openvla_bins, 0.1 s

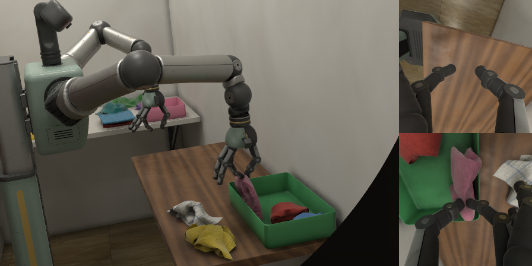R 129 117 1592, 9 96 27, -97 15 -19, 0, tips 0 -10 144, 23 78 145, 0 8 145, -23 78 145. L -174 -26 2204, 10 96 27, 92 -19 35, 29, tips 0 24 145, 23 -101 131, 0 -23 147, -23 -102 130. Base. Camera 686, -9 -96 -27

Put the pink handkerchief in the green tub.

135 129 130 128 128 128 0 128 128 128 128 128 128 128 128 128 128 128 128 128 128 128 128 128 128 60 128 128 128 128 128 128 128 128 128 128 128 128 128 128 128
